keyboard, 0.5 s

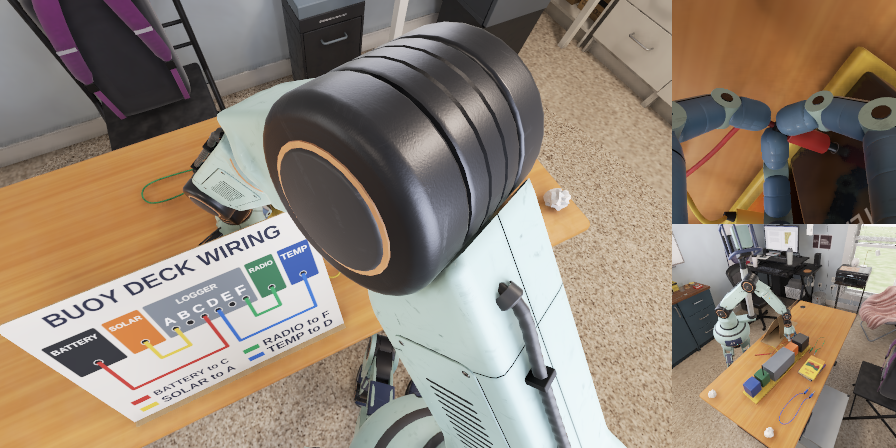R -186 636 260, -9 99 12, -31 -14 94, 8, tips 0 -18 133, 8 -1 130, -10 -1 130. Base. Head 17 66. Camera 680, 0 92 40, 100 0 0

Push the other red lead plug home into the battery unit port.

> a3 w11 x8 index 0 1 1
